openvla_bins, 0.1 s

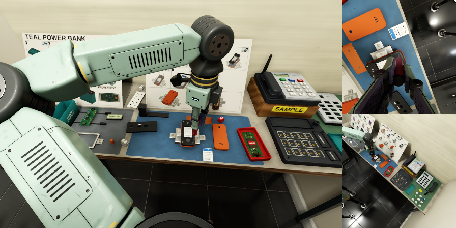R 78 24 504, 0 70 71, -47 63 -62, 13. Base. Head 4 45. Camera 1321, 0 -70 -71

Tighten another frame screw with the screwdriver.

128 129 129 128 128 128 0 128 128 128 128 128
